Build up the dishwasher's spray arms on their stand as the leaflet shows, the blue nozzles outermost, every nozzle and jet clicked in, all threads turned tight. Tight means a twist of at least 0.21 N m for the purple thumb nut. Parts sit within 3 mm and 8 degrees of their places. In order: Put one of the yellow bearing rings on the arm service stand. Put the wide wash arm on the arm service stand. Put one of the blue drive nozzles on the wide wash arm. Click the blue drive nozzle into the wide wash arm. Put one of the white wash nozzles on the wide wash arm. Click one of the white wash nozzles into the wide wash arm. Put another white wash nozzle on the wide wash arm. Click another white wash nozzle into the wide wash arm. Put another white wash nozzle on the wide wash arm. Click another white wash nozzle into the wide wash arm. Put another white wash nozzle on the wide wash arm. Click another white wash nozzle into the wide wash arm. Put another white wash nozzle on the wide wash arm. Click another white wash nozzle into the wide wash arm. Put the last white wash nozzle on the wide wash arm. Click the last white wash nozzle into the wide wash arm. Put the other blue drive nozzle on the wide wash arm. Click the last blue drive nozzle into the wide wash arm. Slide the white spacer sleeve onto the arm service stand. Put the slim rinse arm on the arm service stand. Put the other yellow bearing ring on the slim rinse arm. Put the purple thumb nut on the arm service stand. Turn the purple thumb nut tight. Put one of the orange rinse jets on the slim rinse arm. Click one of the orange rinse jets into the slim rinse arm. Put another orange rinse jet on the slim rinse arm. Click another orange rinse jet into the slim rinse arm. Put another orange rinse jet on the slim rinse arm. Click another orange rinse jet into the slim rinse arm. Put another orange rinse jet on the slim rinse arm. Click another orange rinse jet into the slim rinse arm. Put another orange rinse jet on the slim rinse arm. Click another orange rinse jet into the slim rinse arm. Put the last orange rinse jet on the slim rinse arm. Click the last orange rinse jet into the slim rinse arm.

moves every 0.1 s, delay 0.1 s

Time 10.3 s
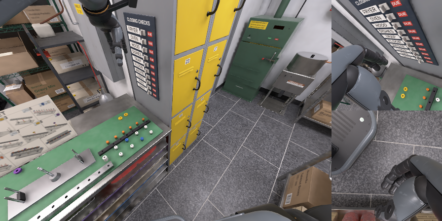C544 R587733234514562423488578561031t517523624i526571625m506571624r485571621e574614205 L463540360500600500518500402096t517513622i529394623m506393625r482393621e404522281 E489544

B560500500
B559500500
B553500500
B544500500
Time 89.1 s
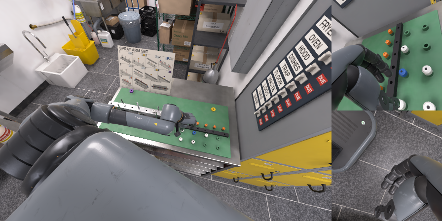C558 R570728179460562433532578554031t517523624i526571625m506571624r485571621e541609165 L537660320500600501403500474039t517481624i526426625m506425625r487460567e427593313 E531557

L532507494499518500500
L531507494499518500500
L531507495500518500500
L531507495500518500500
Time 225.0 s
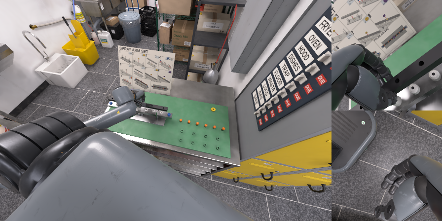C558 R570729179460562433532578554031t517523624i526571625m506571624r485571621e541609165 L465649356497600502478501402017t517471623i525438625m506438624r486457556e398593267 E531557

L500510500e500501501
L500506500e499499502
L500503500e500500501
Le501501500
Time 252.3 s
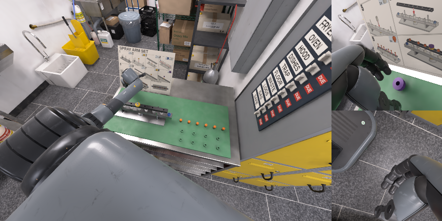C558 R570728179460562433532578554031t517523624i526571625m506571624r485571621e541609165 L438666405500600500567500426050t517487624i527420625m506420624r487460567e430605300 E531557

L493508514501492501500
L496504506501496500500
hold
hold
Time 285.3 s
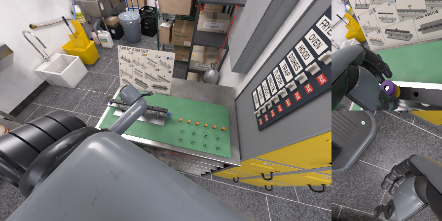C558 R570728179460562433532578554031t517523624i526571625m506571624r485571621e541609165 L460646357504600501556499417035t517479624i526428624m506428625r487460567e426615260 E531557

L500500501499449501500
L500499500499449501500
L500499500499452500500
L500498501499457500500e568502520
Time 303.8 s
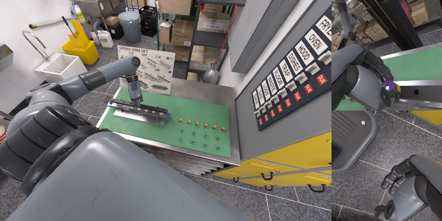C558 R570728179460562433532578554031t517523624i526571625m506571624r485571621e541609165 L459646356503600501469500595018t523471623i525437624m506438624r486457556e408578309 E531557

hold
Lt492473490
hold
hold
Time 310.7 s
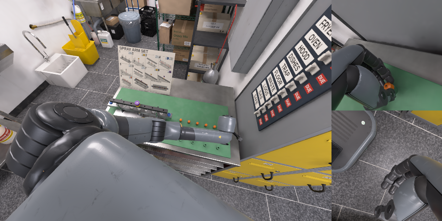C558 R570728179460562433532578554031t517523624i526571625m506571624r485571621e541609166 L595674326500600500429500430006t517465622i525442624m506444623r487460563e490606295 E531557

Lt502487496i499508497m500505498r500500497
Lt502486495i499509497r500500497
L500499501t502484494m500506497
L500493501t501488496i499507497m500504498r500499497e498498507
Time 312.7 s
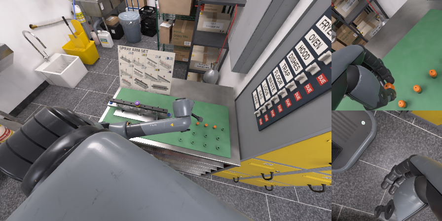C558 R570728179460562433532578554031t517523624i526571625m506571624r485571621e541609165 L529648341500600500460500408006t517466623i525442625m506444624r486457557e432611292 E531557

L452484510500492500500m500505498e465488489
L451485510500492501500e467487488
L454486510500492501500t501487496i499509497e470486488
L461488508500493501500t502486495m500506497
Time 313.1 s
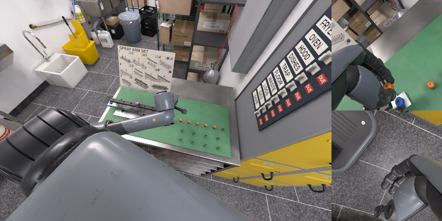C558 R570728179460562433532578554031t517523624i526571625m506571624r485571621e541609165 L508641345500600500472500404007t517466623i525442625m506444624r486457557e417605287 E531557

L470493506500495500500
L482502504500497500500
L491508502500498501500t501491498i499507498m500503499
L497507501
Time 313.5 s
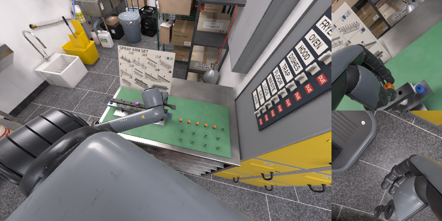C558 R570728179460562433532578554031t517523624i526571625m506571624r485571621e541609165 L499641347500600500477500403007t517466623i525441625m506444624r486457557e412602283 E531557

hold
Lt501491497
Lt501492498i500506498
L501501499t500494498i500505498m500502499
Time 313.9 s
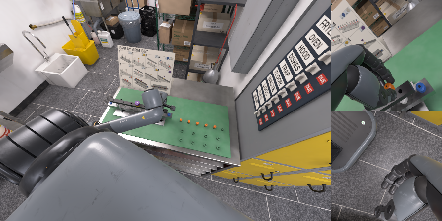C558 R570728179460562433532578554031t517523624i526571625m506571624r485571621e541609165 L498642347500600500478500403007t517466623i525442625m506443624r486457557e412603283 E531557

L503507497503500498500
L505512496504500497500
L503512499503500498500t501492498m500503499
L500509502t501491497i500506498
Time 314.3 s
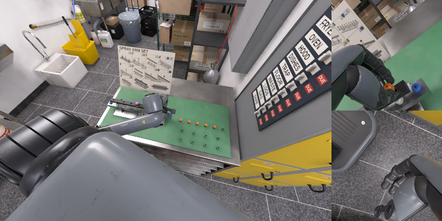C558 R570728179460562433532578554031t517523624i526571625m506571624r485571621e541609165 L500646347502600504478505403008t517467623i525442625m506443624r486457557e412604280 E531557

L499508502t501490497
L500507500m500503498
L500505499
L500501500
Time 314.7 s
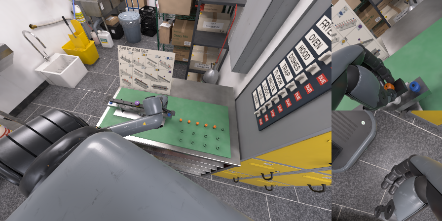C558 R570728179460562433532578554031t517523624i526571625m506571624r485571621e541609165 L500649347503600504478505403007t517466623i525442625m506443624r486457557e412604279 E531557

Li499507498m500504499
Lt501489497
Lt501492498i500505498m500503499
Lt500498499i500501499m500501499
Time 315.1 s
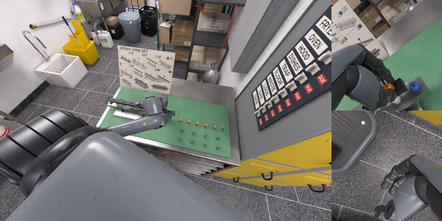C558 R570728179460562433532578554031t517523624i526571625m506571624r485571621e541609165 L500649347503600504478505403007t517466623i525442625m506444624r486457557e412604279 E531557

Lt500501500i500499500m500499500
Lt500501500i500499500m500498500
Lt500502500i500498500m500498500
Lt500502500i500497500m500497500
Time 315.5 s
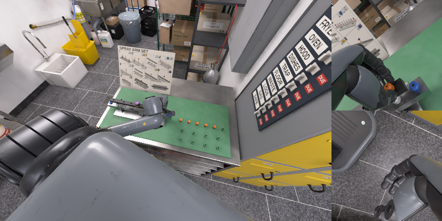C558 R570728179460562433532578554031t517523624i526571625m506571624r485571621e541609165 L500649347503600504478505403011t517469623i525440625m506442624r486457557e412604279 E531557

Lt500503500m500497500
Lt500501500i500497500m500496500r500501502
Lr500501505
Lm500498500r500501505
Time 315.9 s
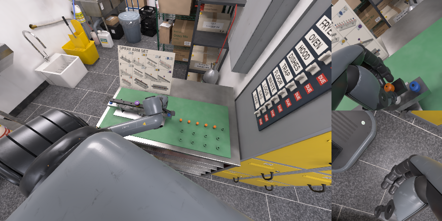C558 R570728179460562433532578554031t517523624i526571625m506571624r485571621e541609165 L500649347503600504478505403017t517471623i525437625m506437624r487458559e412604279 E531557

Li500499500m500498500r500501505
Lr500501505
Lr500501504
Lr500501503
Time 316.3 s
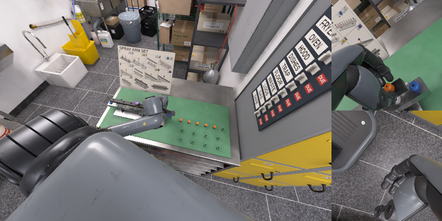C558 R570728179460562433532578554031t517523624i526571625m506571624r485571621e541609165 L500649347503600504478505403018t517470623i525436625m506436624r487459565e412604279 E531557

L500499500m500500501
L500495500
L500492500
L500494500
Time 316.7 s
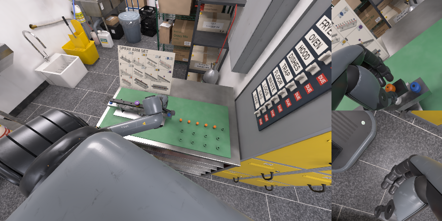C558 R570728179460562433532578554031t517523624i526571625m506571624r485571621e541609165 L500647347503600504478505403018t517470623i525436625m506436625r487460567e412604279 E531557

hold
hold
Li500501500m500501500
Lt500496501i500505500m500506500
hold
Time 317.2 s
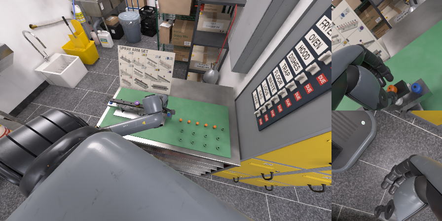C558 R570728179460562433532578554031t517523624i526571625m506571624r485571621e541609165 L500646347503600504478505403016t517470623i525437625m506437625r487460567e412604280 E531557

Lt500496500i499505500m500506500
Lt500494500i499506500m500506500
Lt500494500i499506500m500506500
Lt500499500i499506500m500506500
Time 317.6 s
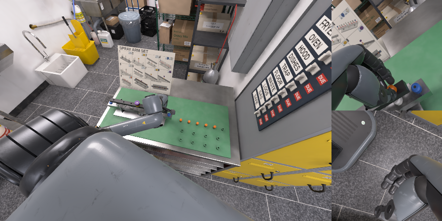C558 R570728179460562433532578554031t517523624i526571625m506571624r485571621e541609165 L500646347503600504478505403005t517465624i524444625m506444626r487460567e412604280 E531557

Lt501492497i500504498m500504497
Lt501491497m500504497r500500499
Lt501489497i500503499m500505497r500500498
Lm500506498
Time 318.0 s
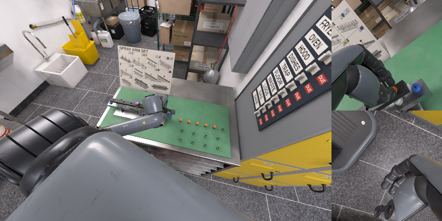C558 R570728179460562433532578554031t517523624i526571625m506571624r485571621e541609165 L500646347503600504478505403000t517462623i524446624m506445625r487460566e412604280 E531557

L501505500t500493498r500500498
L501510500i500503499m500507497
L500514499
L500518498
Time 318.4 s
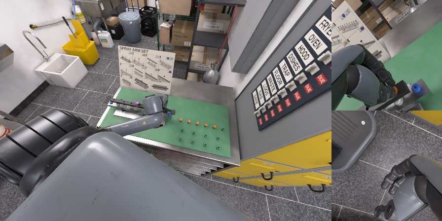C557 R570728179460562433532578554031t517523624i526571625m506571624r485571621e541609166 L500647348503600506478506403000t517462623i524447624m506446626r487460564e412604280 E531557

L500518499
L501518499
hold
hold
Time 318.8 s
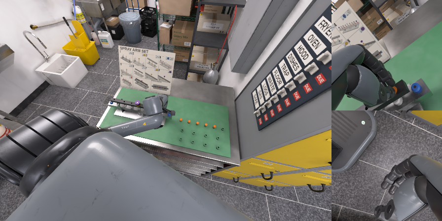C557 R570729180460562433532578554031t517523624i526571625m506571624r485571621e541609167 L500647348503600507478507403000t517461623i524447624m506445625r487460564e413604280 E531557

L501507500t501495499m500504498e498498503
L501497500t500499500i500501500m500501500
L503493501t500501500i500500499m500500499
L505492500500501500500t500502500i500499500m500499500
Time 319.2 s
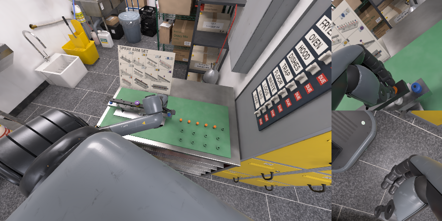C558 R570728179460562433532578554031t517523624i526571625m506571624r485571621e541609165 L500645346502600504478505403000t517462623i524447624m506445626r487460564e412603280 E531557

L513496496500502500500t500503500i500497500m500497500
L522503494500503500500t500509501i501490501m500491500r500500501
L534509493500504500500t500514500i501486500m500487499r500500502
L543512493499505501500t500515500i502484500m500486499
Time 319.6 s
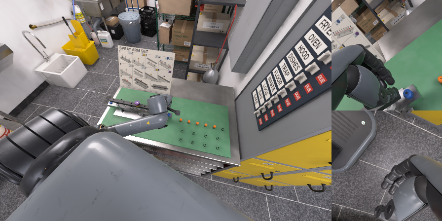C558 R570728179460562433532578554031t517523624i526571625m506571624r485571621e541609166 L510646345503600504473505404016t517470624i525438625m506437625r487460565e418607284 E531557

L548513492499505501500t500509500r500500502
L549513490499506500500e536512515
L548513489499506500500e536509514
L548513489500506500500e538508511
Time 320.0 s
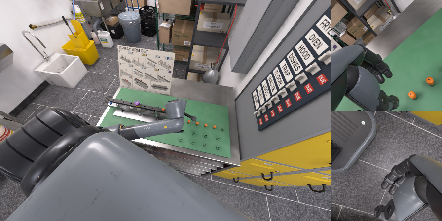C558 R570728179460562433532578554031t517523624i526571625m506571624r485571621e541609165 L530652340501600502465503406035t516479624i526428625m506427624r487460566e434613289 E531557

L548513490500506500500e539507509
L548514490499506500500e539505508
L549513490499506500500e540503507
L549513490499506500500e541501506
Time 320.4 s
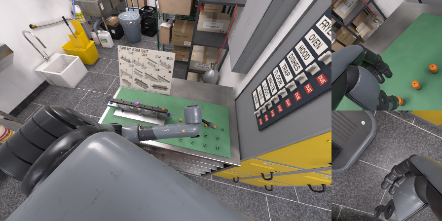C558 R570728179460562433532578554031t517523624i526571625m506571624r485571621e541609165 L552658336500600501457501410035t516479624i526428625m506427624r487460566e452615293 E531557

L548513490499506500500e541498505
L548513490500505500500e540495505
L546512491500505499500e538490512
L541511492499505499500e534488512
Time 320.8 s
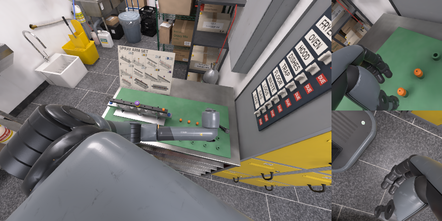C558 R570728179460562433532578554031t517523624i526571625m506571624r485571621e541609165 L573664331500600501450501414035t517479624i526428625m506427624r487460567e470613297 E531557

L530508495499504500500
L519505496
L509502498500501499500
hold
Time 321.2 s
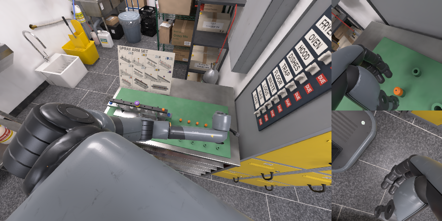C558 R570728179460562433532578554031t517523624i526571625m506571624r485571621e541609165 L582666329499600500446500416035t517479624i526428625m506427624r487460566e478610297 E531557

hold
hold
hold
hold
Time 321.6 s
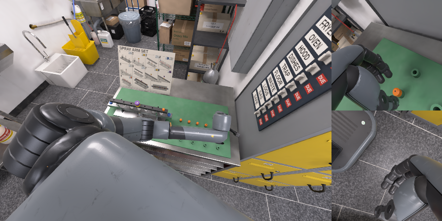C558 R570728179460562433532578554031t517523624i526571625m506571624r485571621e541609165 L582666329500600500446500416035t517479624i526428625m506427624r487460567e479610297 E531557

L500508500t500493500i500505500m500505500
L500515500t500487500i499511500m500511500
L499518500t500487500i499511500m500512500
L499516501t500497500i500504500m500503500
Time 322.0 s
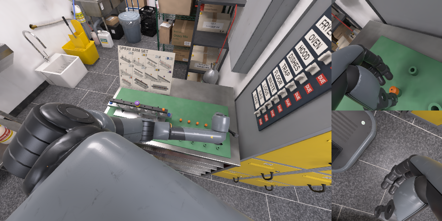C558 R570728179460562433532578554031t517523624i526571625m506571624r485571621e541609165 L582671329500600500446500416015t516468624i525437625m506437625r487460566e479610296 E531557

L500510500t501491498i500504499m500504499r500500499
L500504500t502480493i499509497m500509496r500500497
Lt504470487i499515495m500515494
Lt504471486i499515494m500512494r500500497
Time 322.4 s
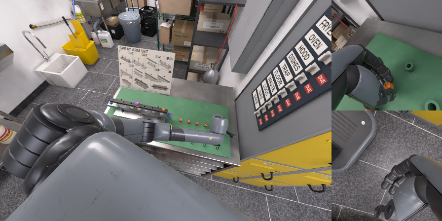C558 R570728179460562433532578554031t517523624i526571625m506571624r485571621e541609166 L582674329500600500446500416006t516463623i525440624m506441623r487460564e480611296 E531557

Lt504472487r500500497
Lt504474488i499514495m500511495r500500497
Lt504475489m500510495r500500497
Lt504477490i499513496m500509496r500500497
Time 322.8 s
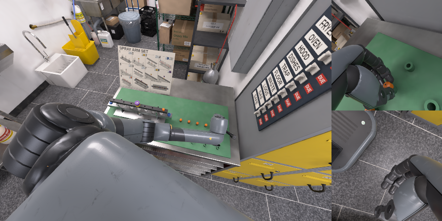C558 R570728179460562433532578554031t517523624i526571625m506571624r485571621e541609166 L582674329500600500446500416006t516463623i525440624m506442623r487460561e480611296 E531557

Lt504478491i499512496
L500499501t504480492i499511496m500508497r500499498
L500493502t503482493i499510496m500507497
L498487503t503483493r500499499
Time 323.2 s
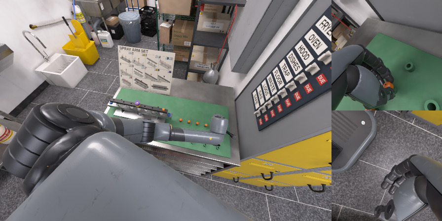C558 R570728179460562433532578554031t517523624i526571625m506571624r485571621e541609165 L582673329500600500446500416006t517463623i525440624m506441624r487459558e479611296 E531557

L489486506500499500500t503484494i499509497m500506497r500499499
L479487511500498500500r500499499
L467486518500497500500r500499499e470503509
L458484522500496500500e463502510
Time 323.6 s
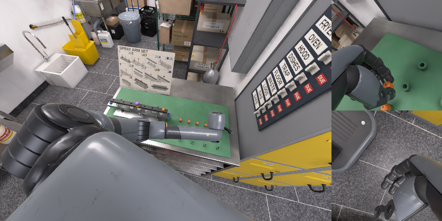C558 R570728179460562433532578554031t517523624i526571625m506571624r485571621e541609166 L573667334500600500449500414006t517463623i525439624m506441624r487458557e470612299 E531557

L454483524500495500500t502483494i499510496m500507497e460500508
L453483524500495501500e461498506
L452483524500495501500t503482493i499511496e461497504
L452483522500495500500e461496502
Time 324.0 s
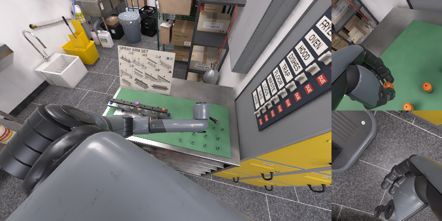C558 R570728179460562433532578554031t517523624i526571625m506571624r485571621e541609165 L553659345500600500455500411006t516463623i525440624m506441624r486458556e453611301 E531557

L451482518500495500500e460494500
L450482515500495501500t503481493
L448482512499495501500
L448482509500495501500
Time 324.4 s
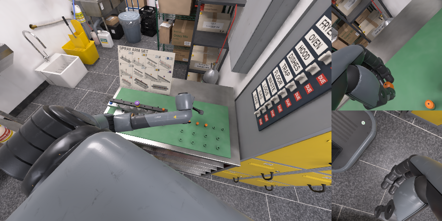C558 R570728179460562433532578554031t517523624i526571625m506571624r485571621e541609165 L531651352500600500462500408006t516463623i525440624m506441624r486458556e435608300 E531557

L448482505500495500500
L448483502500495500500e457483487
L447483499500495501500
L447483497500495501500
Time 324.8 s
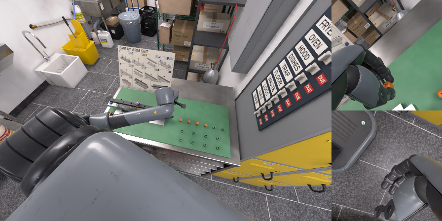C558 R570728179460562433532578554031t517523624i526571625m506571624r485571621e541609165 L508644353500600501469501405006t516463623i525440624m506441624r486458556e416601294 E531557

L448483496499495500500
L450484496499495500500
L458492496500496501500
L468502497500497501500
